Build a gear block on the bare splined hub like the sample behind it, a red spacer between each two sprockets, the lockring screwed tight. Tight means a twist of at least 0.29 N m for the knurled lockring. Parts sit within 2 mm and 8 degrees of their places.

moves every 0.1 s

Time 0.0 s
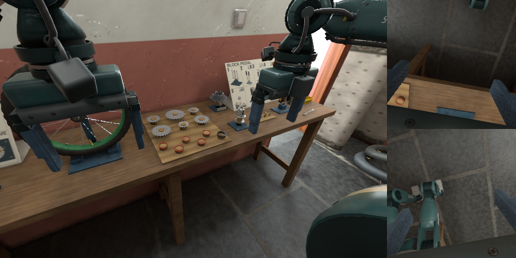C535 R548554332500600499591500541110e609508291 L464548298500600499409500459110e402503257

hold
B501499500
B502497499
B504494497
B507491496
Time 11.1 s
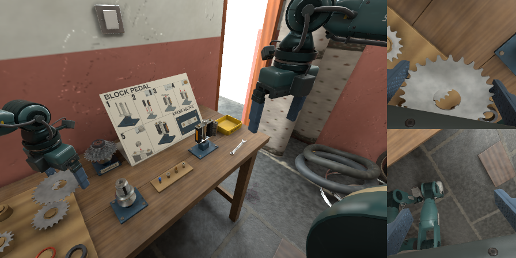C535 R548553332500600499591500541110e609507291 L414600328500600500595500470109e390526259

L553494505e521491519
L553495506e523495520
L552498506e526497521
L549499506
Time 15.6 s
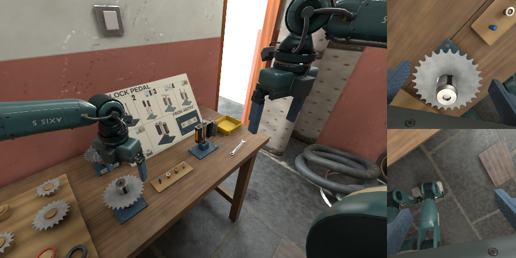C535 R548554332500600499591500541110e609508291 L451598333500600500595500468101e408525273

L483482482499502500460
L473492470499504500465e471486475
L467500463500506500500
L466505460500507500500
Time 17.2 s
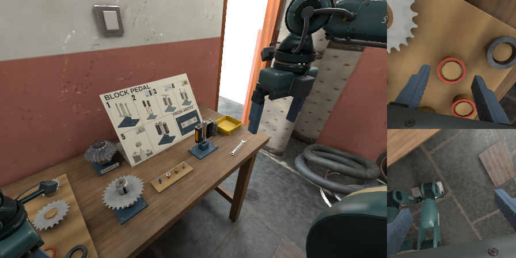C535 R548554332500600499591500541110e609508291 L412616288500600500582500443057e373530232

hold
L500505499
L500510499
L499511499
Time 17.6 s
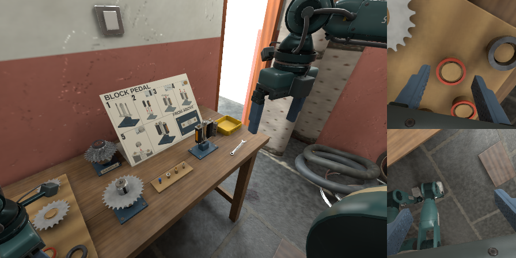C535 R548554332500600499591500541110e609508291 L412619288500600500582500443057e373531232

L499509500
L500507500
L500505500
L500503500
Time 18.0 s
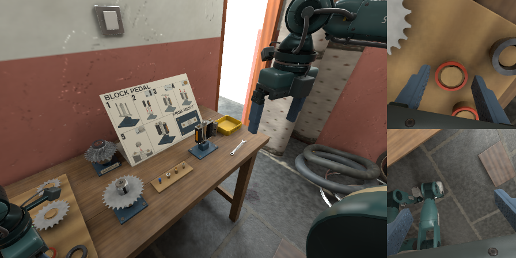C535 R548554332500600499591500541110e609508291 L412622288500600500582500443057e373532233

hold
hold
L500500500500500501460
L500500500500500501460
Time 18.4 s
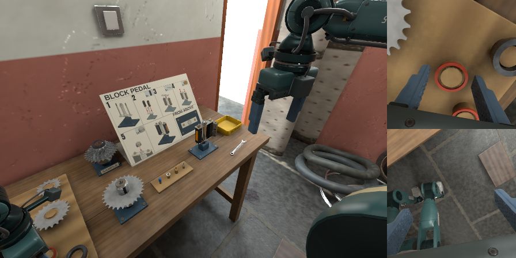C535 R548554332500600499591500541110e609508291 L412622288499600500582500443056e373532233

L500499500500500500460
L500499500500500500460
L500500500500500500490
L500500500500500500490
L500499500500500500490
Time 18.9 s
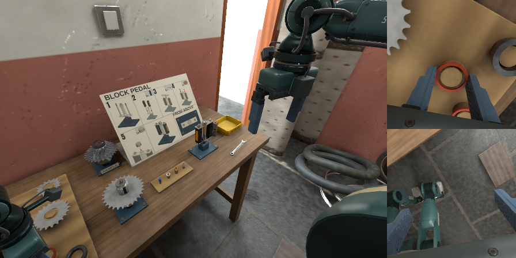C535 R548554332500600499591500541110e609508291 L412622288499600500582500443041e373532233

L500493500
L500486501
L504476504
L509469508
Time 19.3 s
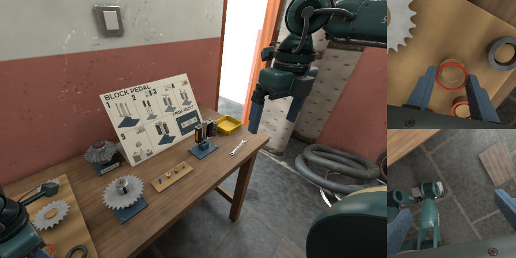C535 R548554332500600499591500541110e609508291 L413616289499600500582501443041e373530232

L517465516
L525465525
L531469531
L534474534
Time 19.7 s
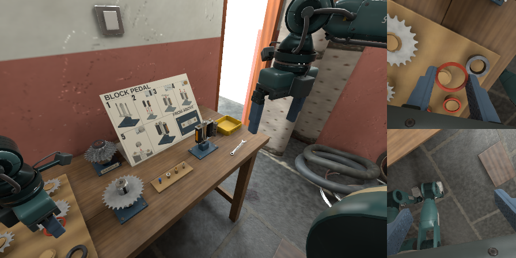C535 R548554332500600499591500541110e609508291 L422601299499600500582501443041e379523242

L535482536
L537488537
L537494537
L536498536e533499534
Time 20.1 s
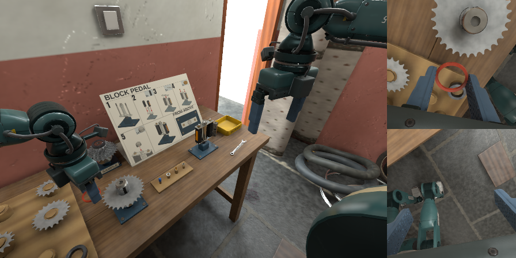C535 R548554332500600499591500541110e609508291 L438595314499600499582500443041e392522259

L530502531
L523504524
L513507514
L505510506
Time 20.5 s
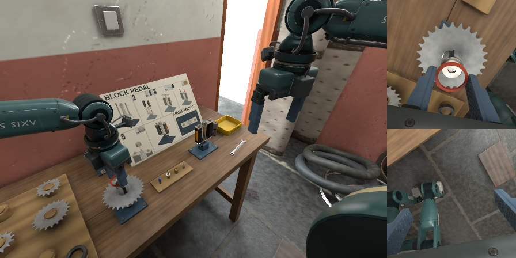C535 R548554332500600499591500541110e609508291 L449597325499600499582500443041e402523269

L501507502
hold
hold
hold
L499501500
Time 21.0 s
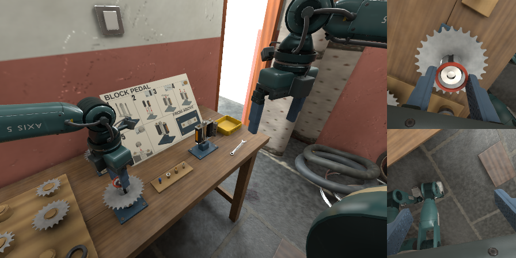C535 R548554332500600499591500541110e609508291 L449599325499600500582501443041e403524269

L499502500
L499504500
L500505500
L500506500
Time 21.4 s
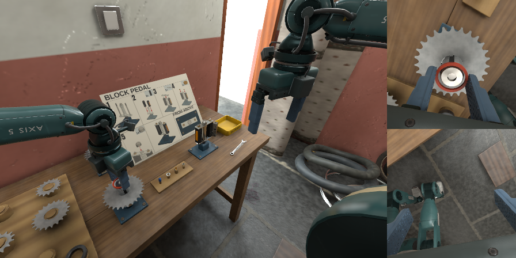C535 R548554332500600499591500541110e609508291 L449600325499600500582501443041e403525270

L500506500
L500505500
L500505500
L500505500
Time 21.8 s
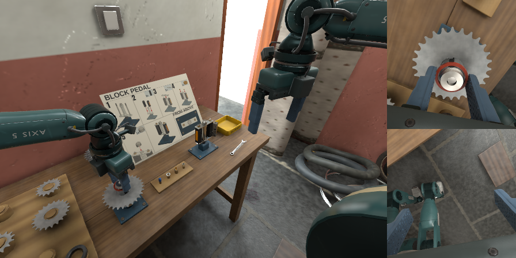C535 R548554332500600499591500541110e609508291 L449603325499600500582501443041e403526270

L500506500
L500506500
L500506500
L500505500
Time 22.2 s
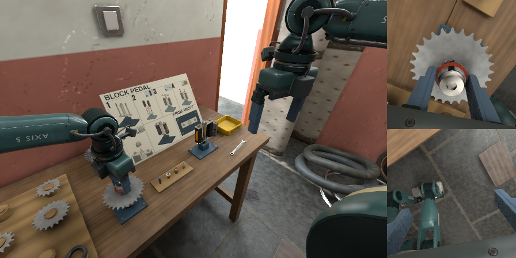C535 R548554332500600499591500541110e609508291 L449605325499600500582500443041e403528270

L500505500
L500505500
L500505500
L500505500
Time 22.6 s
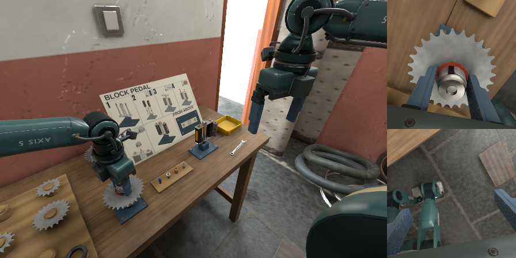C535 R548554332500600499591500541110e609508291 L449608325499600500582500443041e403529271

L500506500
L500505500
hold
hold
L500500500
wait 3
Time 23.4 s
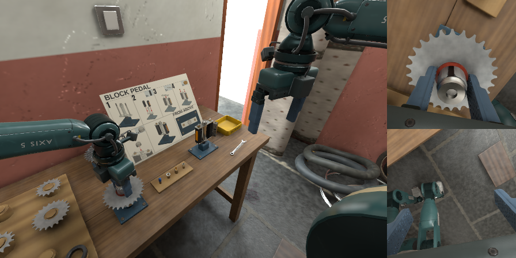C535 R548554332500600499591500541110e609508291 L449609325499600500582500443041e403529271

L500500500500500500511
hold
hold
hold
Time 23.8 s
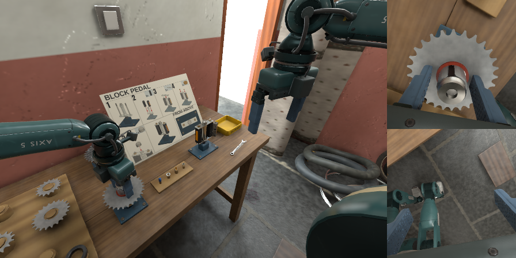C535 R548554332500600499591500541110e609508291 L449609325499600500582500443052e403529271

L500498500500500500540
L500490500500500500540
L500480500500500500540
L500470499500500500540
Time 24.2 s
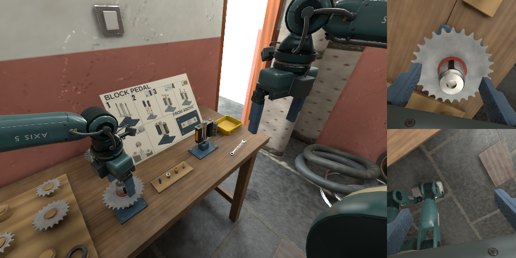C535 R548554332500600499591500541110e609508291 L449603325499600500582500443083e403527270

L495469497500499500532
L485476491
L473486484500499500500
L462494478500498499500
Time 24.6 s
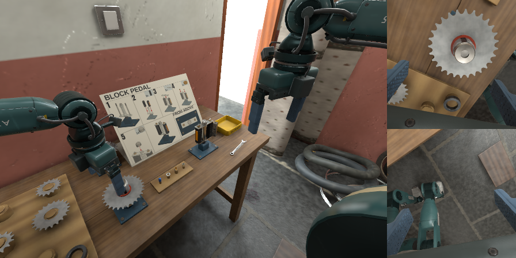C535 R548554332500600499591500541110e609508291 L441594320499600500583501445110e397522264

L455500474500496499500
L453503473500496500500e469499463
L453505473499496500500e473500463
L454507473499496500500
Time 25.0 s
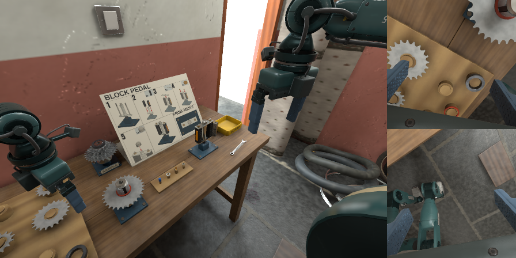C535 R548554332500600499591500541110e609508291 L420595309500600500587500450110e383522248

L453508472500496500500
L453509473500495500500
L453509473499495500500
L454509472499495500500
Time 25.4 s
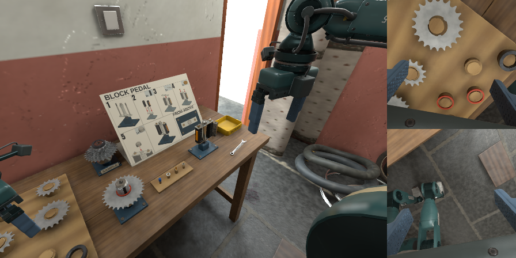C535 R548554332500600499591500541110e609508291 L400598297501600500590499456110e373526230

L454509473500495501500e489508462
L453509473500495501500e492506463
L453509473500496500500
L453509473500496500500
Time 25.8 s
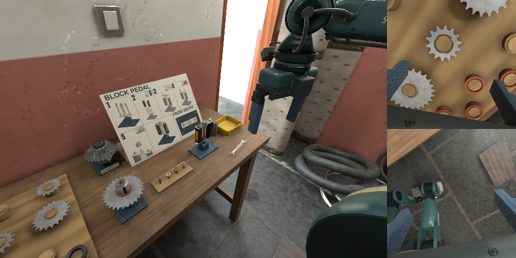C535 R548554332500600499591500541110e609508291 L379603285500600500593500462110e369530213

L454510473499496500500
L456510474499497500500
L462512477500497500500
L472517484
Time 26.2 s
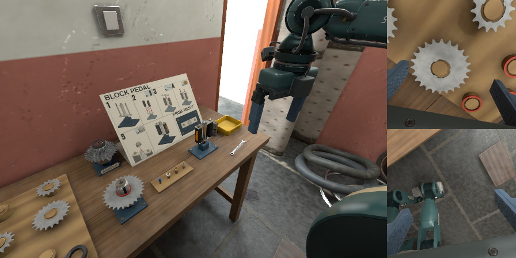C535 R548554332500600499591500541110e609508291 L361608275501600500594499467110e369535202

L483519491500499501500
L493516497
L499511499
L500506500
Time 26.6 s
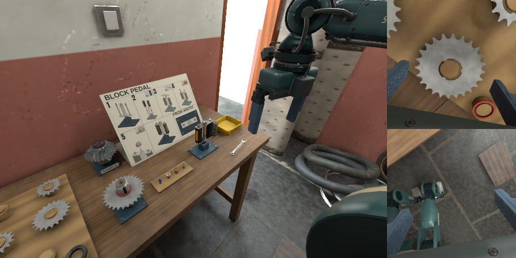C535 R548554332500600499591500541110e609508291 L358614273500600500595500467110e369537201

hold
hold
L500504501500504500500
L500509501499508500500
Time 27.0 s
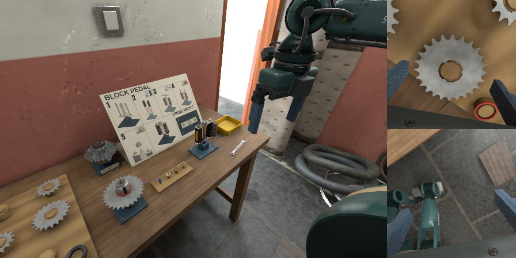C535 R548554332500600499591500541110e609508291 L358615273500600500593500464110e369538201

L499511500499508500500
L499509500500505500500
L500507500500503500500
L500505500
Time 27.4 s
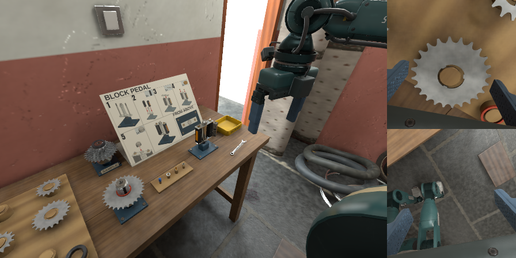C535 R548554332500600499591500541110e609508291 L358619273500600499590500457110e368538203

hold
hold
L500500500500500500460
L500500500500500500460
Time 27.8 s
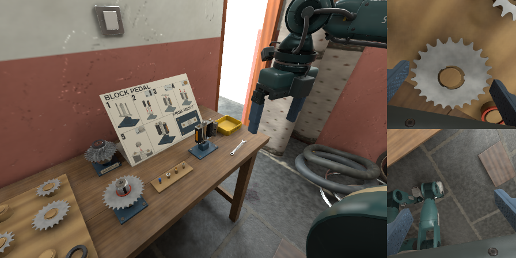C535 R548554332500600499591500541110e609508291 L358619273500600499590500457104e368539203

L500500500500500500460
L500500500500500500460
L500500500500500500490
L500500500500500500490
L500499500500500500490
L500493500
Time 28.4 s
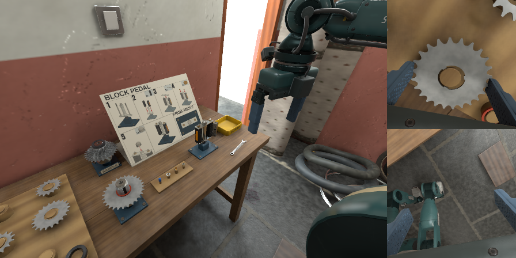C535 R548554332500600499591500541110e609508291 L358619273500600499590500457097e368539203

L502486500
L507478504500501500500
L515473509500503500500
L528474517500505500500
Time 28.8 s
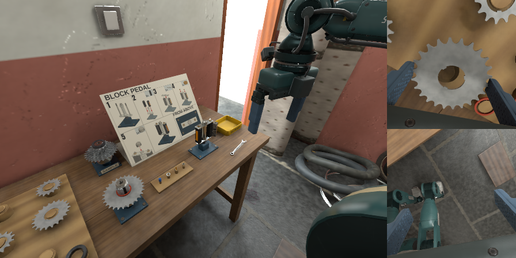C535 R548554332500600499591500541110e609508291 L361611275500600500589500455097e369537202

L539481522500507500500
L545486526500509500500
L546489527500510500500
L547491527500510500500
